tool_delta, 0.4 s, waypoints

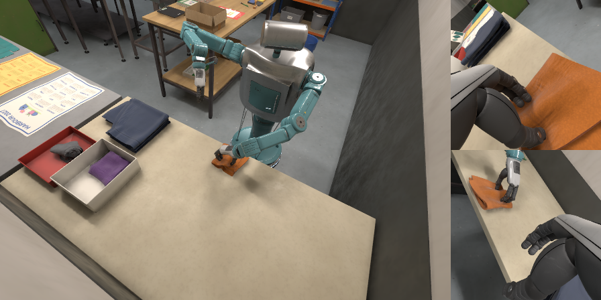R -75 713 911, 0 100 -3, -1 -3 -100, 60, tips 15 9 124, 21 85 125, 4 84 125. L 68 857 603, 0 100 0, 86 0 -50, 46, tips 15 -17 124, 21 -77 125, 4 -79 125. Base. Camera 1684, 6 79 61, 100 -7 0

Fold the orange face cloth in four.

R500500500t500500500i500500500m500500500 L500501504500500500495t500499500i500503500m500504500 B497500500
